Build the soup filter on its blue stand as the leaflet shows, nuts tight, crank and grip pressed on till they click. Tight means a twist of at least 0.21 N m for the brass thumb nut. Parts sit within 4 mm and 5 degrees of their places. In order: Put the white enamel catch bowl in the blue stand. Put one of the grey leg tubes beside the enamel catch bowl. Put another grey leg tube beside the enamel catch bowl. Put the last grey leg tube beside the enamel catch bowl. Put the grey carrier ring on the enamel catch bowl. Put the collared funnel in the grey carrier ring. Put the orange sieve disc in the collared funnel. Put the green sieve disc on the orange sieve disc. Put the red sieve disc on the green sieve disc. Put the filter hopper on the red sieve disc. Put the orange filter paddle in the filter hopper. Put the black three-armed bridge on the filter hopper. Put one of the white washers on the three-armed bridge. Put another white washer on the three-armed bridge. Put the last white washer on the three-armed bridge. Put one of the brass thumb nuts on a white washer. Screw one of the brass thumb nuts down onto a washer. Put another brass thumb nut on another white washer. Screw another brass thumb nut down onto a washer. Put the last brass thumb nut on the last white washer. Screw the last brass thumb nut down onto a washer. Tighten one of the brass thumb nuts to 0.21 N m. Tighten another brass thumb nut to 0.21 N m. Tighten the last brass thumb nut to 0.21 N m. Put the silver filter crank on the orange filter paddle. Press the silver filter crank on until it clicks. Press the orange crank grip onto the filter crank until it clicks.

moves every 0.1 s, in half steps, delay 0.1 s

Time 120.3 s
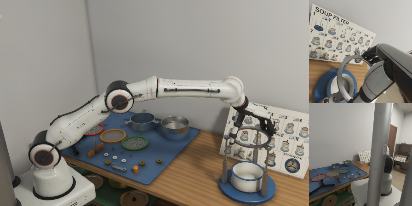C525 R595693569502600502589497546136t522475671i530656672m505657676r483652672l460647646e463629539

R496500498
R496512500
R497526501
R497546501
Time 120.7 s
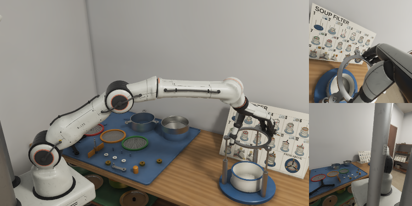C525 R595695569502600502589497546136t522475671i530656672m505657676r483652672l460647646e463629539

R496560500
R496564500
R498562499
R496558498
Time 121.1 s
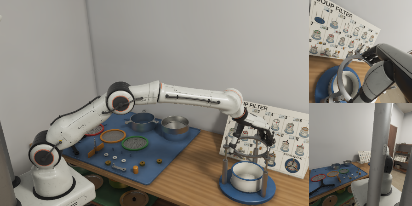C525 R595709569502600502589497546136t522475671i530656672m505657676r483652672l460647646e465631539

R496550500500500500500
R497536501
R497528501
R496520498
